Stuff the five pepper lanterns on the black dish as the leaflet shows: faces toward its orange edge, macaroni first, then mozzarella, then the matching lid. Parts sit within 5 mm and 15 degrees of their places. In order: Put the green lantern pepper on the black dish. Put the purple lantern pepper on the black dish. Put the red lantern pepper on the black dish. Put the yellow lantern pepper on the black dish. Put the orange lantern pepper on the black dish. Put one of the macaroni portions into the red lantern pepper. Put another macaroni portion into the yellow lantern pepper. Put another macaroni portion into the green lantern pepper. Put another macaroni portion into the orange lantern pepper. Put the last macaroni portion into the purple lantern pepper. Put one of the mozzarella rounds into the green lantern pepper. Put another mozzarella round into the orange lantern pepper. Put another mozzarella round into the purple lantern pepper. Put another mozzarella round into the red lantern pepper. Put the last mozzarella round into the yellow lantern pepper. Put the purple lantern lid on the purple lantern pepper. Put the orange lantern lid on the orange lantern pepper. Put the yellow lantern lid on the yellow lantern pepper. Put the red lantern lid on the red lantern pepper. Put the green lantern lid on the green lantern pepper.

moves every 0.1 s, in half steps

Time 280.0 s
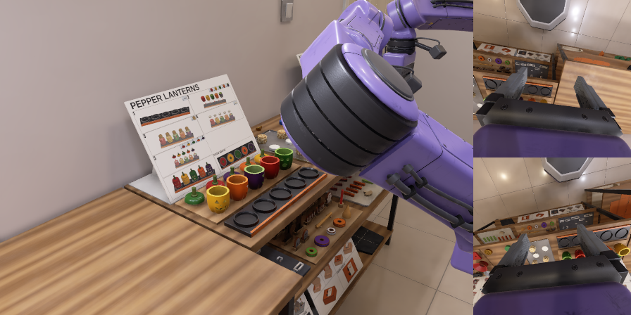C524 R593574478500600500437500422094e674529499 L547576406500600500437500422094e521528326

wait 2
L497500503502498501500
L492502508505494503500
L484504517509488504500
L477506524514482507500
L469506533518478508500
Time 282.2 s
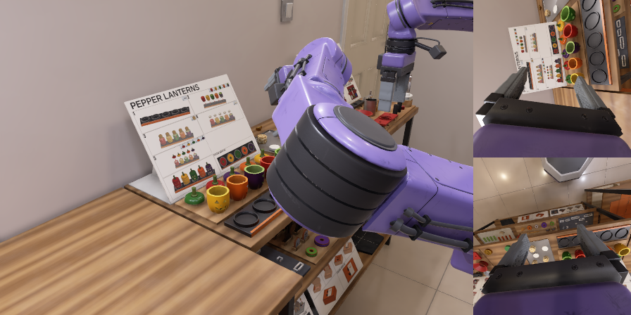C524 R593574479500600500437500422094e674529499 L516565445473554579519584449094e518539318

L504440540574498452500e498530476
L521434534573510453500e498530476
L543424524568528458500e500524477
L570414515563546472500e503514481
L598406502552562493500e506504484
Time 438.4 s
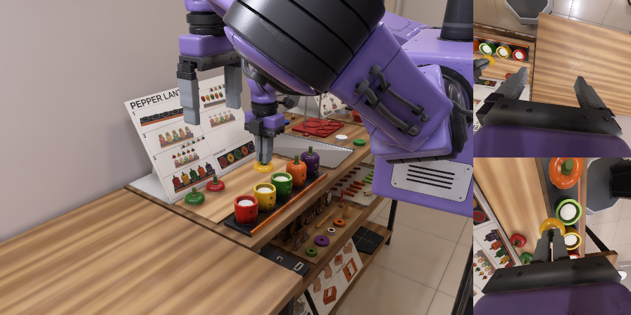C524 R512610472500600500578500438010e573523523 L486553400500600500439500421094e510508320

R497500385
R498500410
R500500444
hold
hold
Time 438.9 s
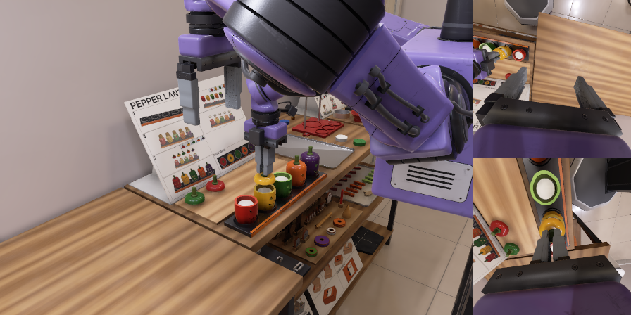C524 R512610458500600500578500438010e565521514 L486553400500600500439500421094e510509320

hold
R500500500
hold
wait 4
R500510500
R500522498
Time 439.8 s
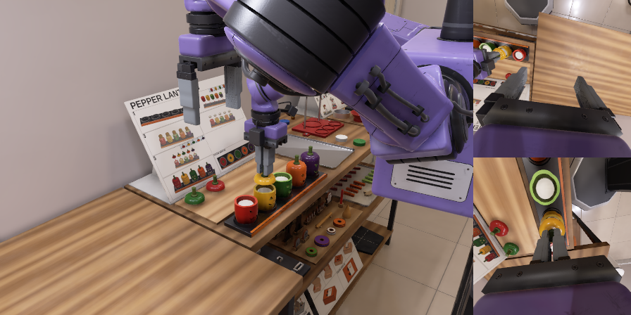C524 R512610458500600500578500438010e565522514 L487553400500600500439500421094e510509320

R500530498
R500532498
R498524500
R500516500
hold
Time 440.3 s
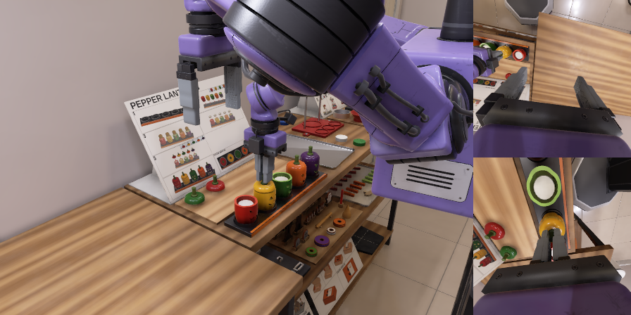C524 R512616457500600500578500438010e563524513 L486553400500600500439500421094e510509320

R500504500500500500520
hold
R500500500
hold
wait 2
R500478502e508494506 L498500523500500500460e488492519
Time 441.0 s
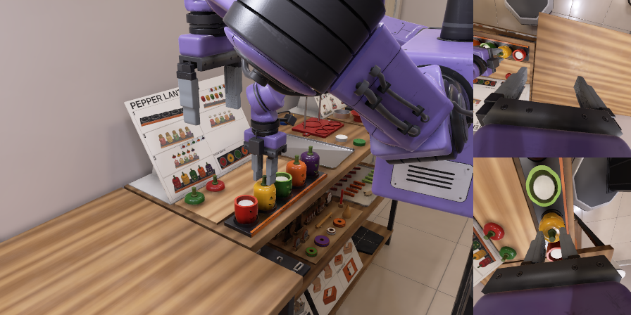C524 R512616457500600500578500438030e563524513 L487553400500600500439500421094e510509320

R501454506e515482511 L496500549500500500460e477484541
R502428531e536470526 L492500589500500500460e466466577
R506420563e554466540 L491500618500500500475e465454606
R508438603e569478559 L489500641e467448628
R513464631500500500540e578496569 L488500654e470454642
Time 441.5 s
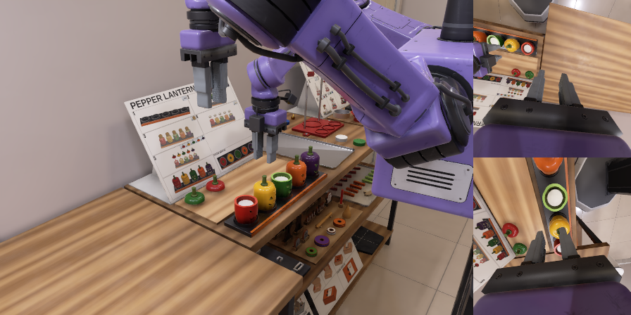C524 R513604467500600500578500438035e570520518 L484553419501600499439500421030e504502335

R515488649500500500540e582510572 L487500658e476466649
R515498655500500500540e583518566 L487502658e481478651
R513500656500500500524e581522558 L486502656e489490651
R513500656e577524551 L486500654e496502654
R513500656e571526544 L486500656e503514656
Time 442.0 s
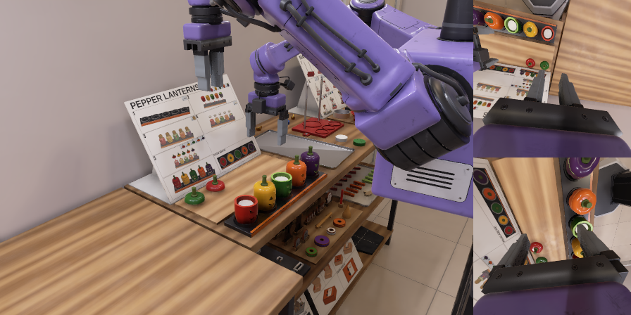C524 R515603497499600499579500438094e586523531 L481553449501600499439500421030e501497365

R515500657e565526537 L486502656e512526658
R515500655e557524531 L486512656e518540660
R515500649e549524523 L487528650e526556657
R512502627e535520516 L488558631e523570637
R509500599e523516511 L492590605e515576608
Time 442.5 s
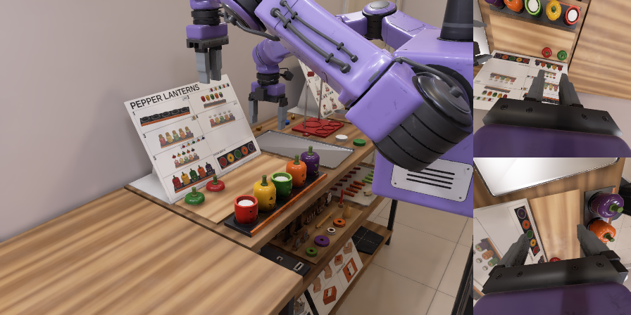C524 R518603526500600499579500438094e598528538 L479558478501600499439500421030e504505396

R505500561 L494620566e498568565
L494640534e485558531
L497650511e477550508
R500498500502500500500 L498654500e474552503
L500656498e476556504
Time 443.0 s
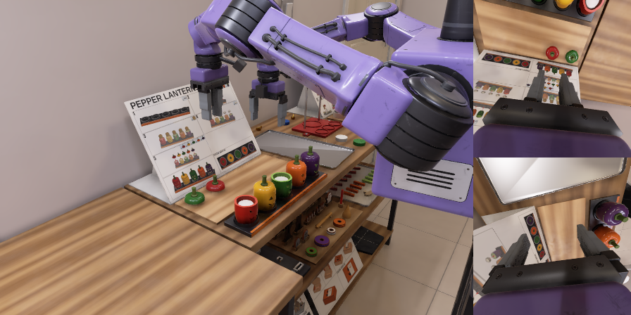C524 R518603532500600499579500438094e600529538 L478585484501600500439500421030e502518405

L500656500e480564509
L500654500
L500648500
L500626498
L500600498
